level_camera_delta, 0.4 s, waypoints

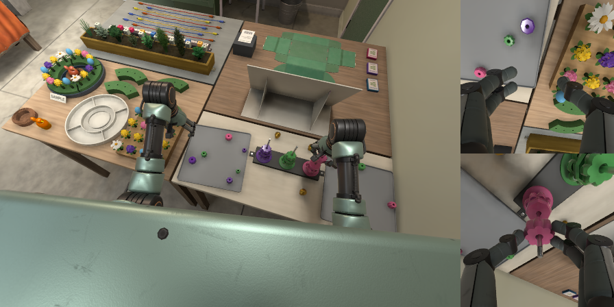R 354 675 310, 17 98 12, -54 0 84, 34, tips 0 -25 146, 12 26 147, -12 25 146. L -192 644 409, 1 99 12, -99 0 10, 54, tips 0 36 146, 12 -35 147, -12 -35 147. Base. Camera 815, 0 90 44, 100 0 0

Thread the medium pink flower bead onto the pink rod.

R500541499500500500485t500512497i500491498m500491498 L500500500500500500501t500500500i500500500m500499500 B500500500
